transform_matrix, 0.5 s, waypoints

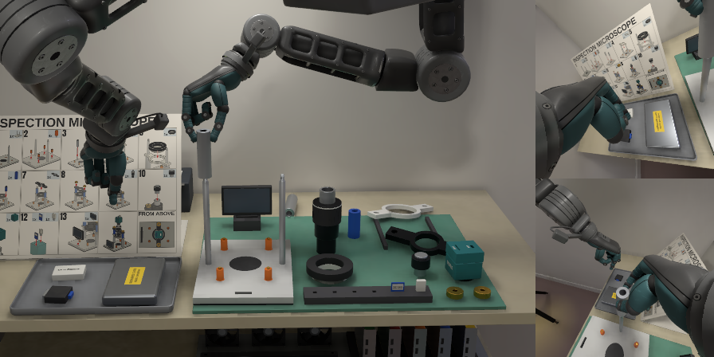R 315 57 285, -32 39 -86, 78 63 0, 10, tips 15 29 124, 16 63 126, 6 45 63, -10 43 56. L 375 231 199, 0 0 -100, -90 43 0, 0, tips 21 -44 80, 17 -48 125, 6 -43 75, -10 -40 66. Base. Camera -635 1030 701, 59 -72 -35, -77 -63 -1
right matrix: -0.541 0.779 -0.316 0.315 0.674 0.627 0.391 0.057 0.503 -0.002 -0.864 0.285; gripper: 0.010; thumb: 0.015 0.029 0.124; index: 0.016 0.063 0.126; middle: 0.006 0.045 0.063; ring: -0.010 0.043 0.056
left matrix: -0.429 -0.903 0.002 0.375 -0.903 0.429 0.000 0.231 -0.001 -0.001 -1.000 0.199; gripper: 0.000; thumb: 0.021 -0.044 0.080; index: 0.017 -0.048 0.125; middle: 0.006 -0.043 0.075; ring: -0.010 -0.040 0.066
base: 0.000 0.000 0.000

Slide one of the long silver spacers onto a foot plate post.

right matrix: -0.541 0.779 -0.316 0.315 0.674 0.626 0.392 0.057 0.503 -0.001 -0.864 0.272; gripper: 0.000; thumb: 0.018 0.045 0.119; index: 0.018 0.048 0.121; middle: 0.006 0.044 0.063
left matrix: -0.430 -0.903 0.002 0.375 -0.903 0.430 -0.001 0.231 0.000 -0.002 -1.000 0.199
